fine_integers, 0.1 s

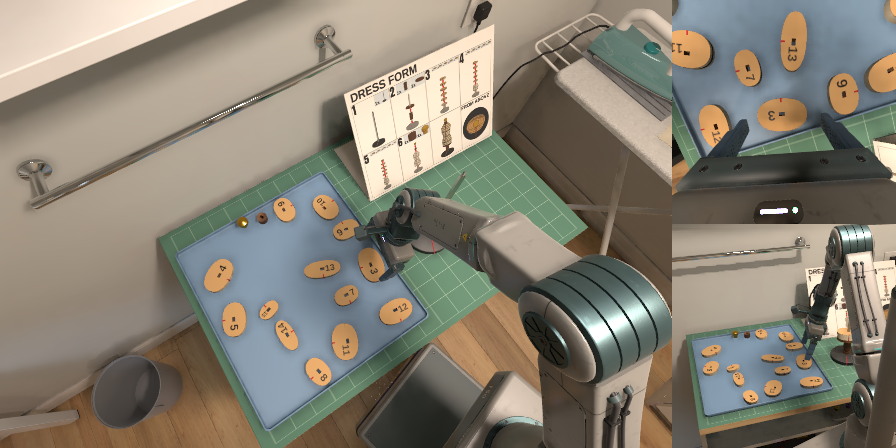R 538 -126 69, 12 24 -96, 88 -47 0, 101. Camera 432 135 893, 26 -29 -92, -74 -68 1
53821,-12620,6854,-25536,-15374,-3402,10069

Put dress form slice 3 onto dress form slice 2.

53806,-12399,6445,-25534,-15368,-3403,10069
